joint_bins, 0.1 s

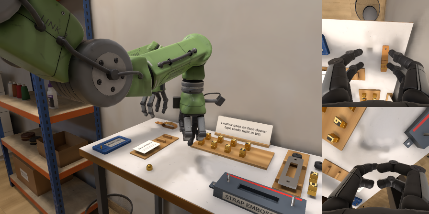R joints 1 -53 95 59 136 126 -86, 391 -198 76, 0 1 -100, -75 -66 -1, 0, tips 0 1 147, 18 11 109, -18 11 108, -18 -11 109. L joints -13 16 40 49 130 134 -36, 573 86 73, -1 1 -100, 100 2 -1, 59, tips 18 38 147, 18 -38 147, -18 -37 147, -18 38 147. Torso joints 720. Base. Camera -102 -476 336, 76 59 -27, 61 -79 -1

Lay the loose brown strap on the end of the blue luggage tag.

129 130 128 126 128 128 125 0 128 128 128 128 128 128 128 128 128 128 128 128 127 131 126 127 129 127 130 122 128 128 128 128 128 128 128 128 128 128 128 128 128 128 128 128
